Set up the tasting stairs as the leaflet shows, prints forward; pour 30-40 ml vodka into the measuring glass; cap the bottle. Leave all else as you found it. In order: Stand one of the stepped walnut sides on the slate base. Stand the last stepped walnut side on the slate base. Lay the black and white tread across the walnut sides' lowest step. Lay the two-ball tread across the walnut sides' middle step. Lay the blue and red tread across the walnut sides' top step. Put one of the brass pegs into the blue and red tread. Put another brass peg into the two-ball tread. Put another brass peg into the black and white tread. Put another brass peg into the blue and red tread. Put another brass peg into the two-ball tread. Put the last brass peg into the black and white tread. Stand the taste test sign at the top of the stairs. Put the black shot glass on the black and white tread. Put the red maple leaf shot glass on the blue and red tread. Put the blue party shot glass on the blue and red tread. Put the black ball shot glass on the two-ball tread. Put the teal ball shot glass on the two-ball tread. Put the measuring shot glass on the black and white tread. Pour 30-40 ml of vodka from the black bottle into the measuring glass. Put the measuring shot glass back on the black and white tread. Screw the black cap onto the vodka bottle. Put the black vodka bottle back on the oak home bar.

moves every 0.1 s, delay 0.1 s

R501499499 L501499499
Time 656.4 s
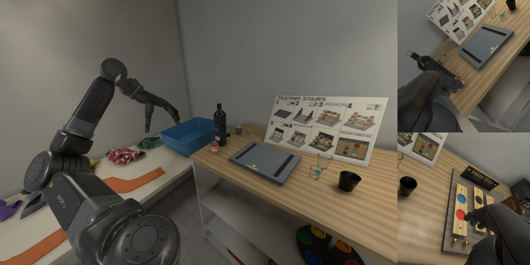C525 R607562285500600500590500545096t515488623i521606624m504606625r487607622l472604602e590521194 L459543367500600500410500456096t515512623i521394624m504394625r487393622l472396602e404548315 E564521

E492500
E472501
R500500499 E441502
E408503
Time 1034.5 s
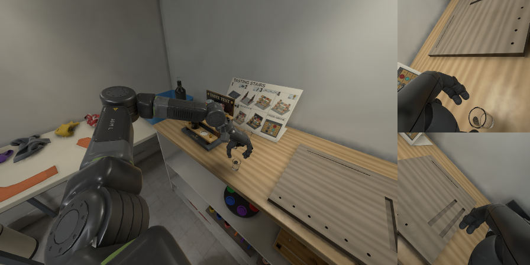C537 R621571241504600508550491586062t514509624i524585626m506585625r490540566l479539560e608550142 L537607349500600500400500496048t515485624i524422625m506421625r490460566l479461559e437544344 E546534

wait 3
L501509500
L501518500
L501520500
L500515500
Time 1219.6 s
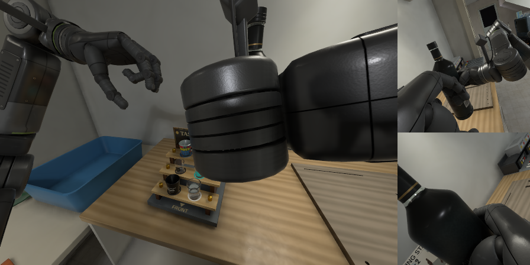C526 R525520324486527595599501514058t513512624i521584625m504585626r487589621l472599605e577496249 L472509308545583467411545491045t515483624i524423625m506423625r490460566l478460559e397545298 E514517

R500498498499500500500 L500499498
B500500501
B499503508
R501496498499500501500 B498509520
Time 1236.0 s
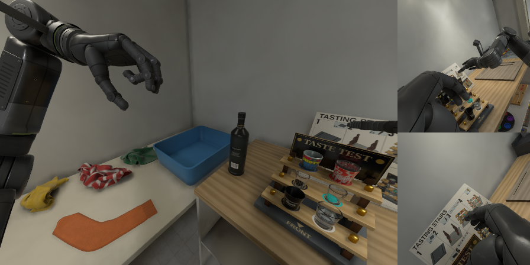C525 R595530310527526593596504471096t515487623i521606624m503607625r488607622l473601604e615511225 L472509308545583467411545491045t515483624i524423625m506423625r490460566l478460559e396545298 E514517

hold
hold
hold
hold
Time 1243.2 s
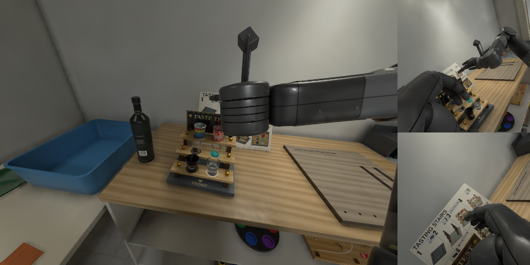C531 R525528350466526590594504534096t515487623i521606624m503607625r488607622l473601604e593509294 L428507275556583501434545440045t515483624i524423625m506423625r490460566l478460559e373543221 E477523

hold
hold
hold
hold
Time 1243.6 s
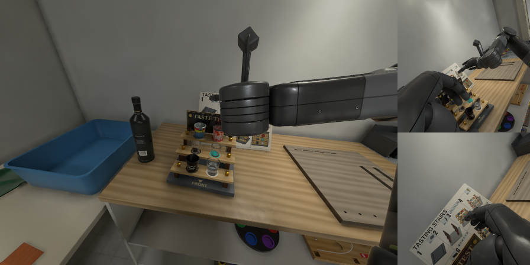C531 R525528350466526590594504534096t515487623i521606624m503607625r488607622l473601604e593509294 L428507275556583501434545440045t515483624i524423625m506423625r490460566l478460559e373543221 E477523

hold
hold
hold
hold
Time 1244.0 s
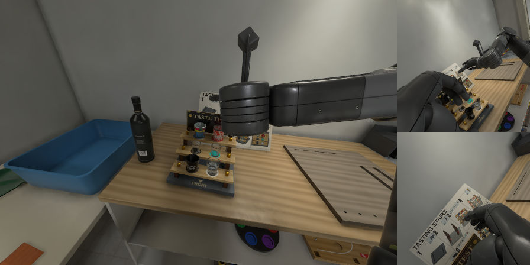C531 R525528350466526590594504534096t515487623i521606624m503607625r488607622l473601604e593509294 L428507275556583501434545440045t515483624i524423625m506423625r490460566l478460559e373543221 E477523

hold
hold
hold
hold
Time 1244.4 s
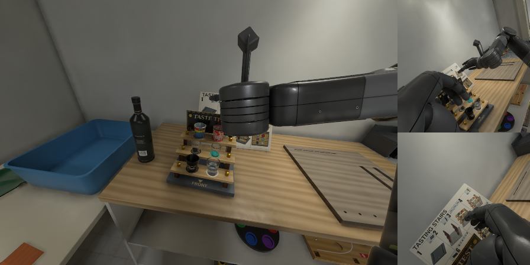C531 R525528350466526590594504534096t515487623i521606624m503607625r488607622l473601604e593509294 L428507275556583501434545440045t515483624i524423625m506423625r490460566l478460559e373543221 E477523

hold
hold
hold
hold
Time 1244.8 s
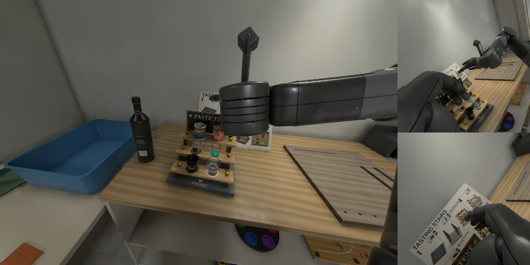C531 R525528350466526590594504534096t515487623i521606624m503607625r488607622l473601604e593509294 L428507275556583501434545440045t515483624i524423625m506423625r490460566l478460559e373543221 E477523

hold
hold
hold
hold
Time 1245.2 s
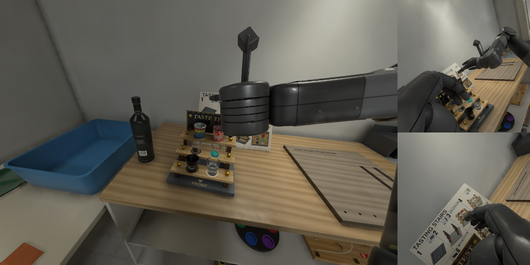C531 R525528350466526590594504534096t515487623i521606624m503607625r488607622l473601604e593509294 L428507275556583501434545440045t515483624i524423625m506423625r490460566l478460559e373543221 E477523

hold
hold
hold
hold
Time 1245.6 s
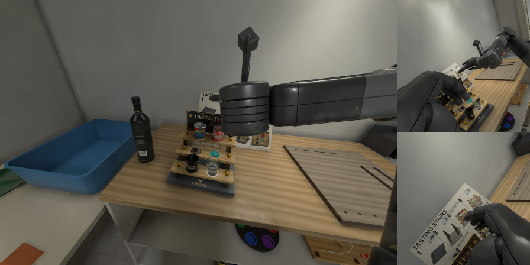C531 R525528350466526590594504534096t515487623i521606624m503607625r488607622l473601604e593509294 L428507275556583501434545440045t515483624i524423625m506423625r490460566l478460559e373543221 E477523

hold
hold
hold
hold
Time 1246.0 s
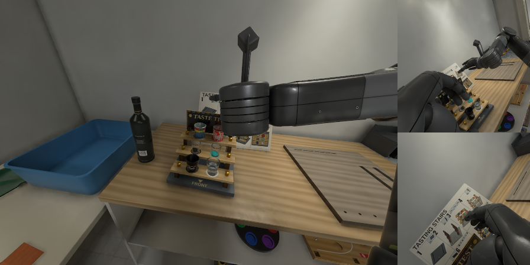C531 R525528350466526590594504534096t515487623i521606624m503607625r488607622l473601604e593509294 L428507275556583501434545440045t515483624i524423625m506423625r490460566l478460559e373543221 E477523

done
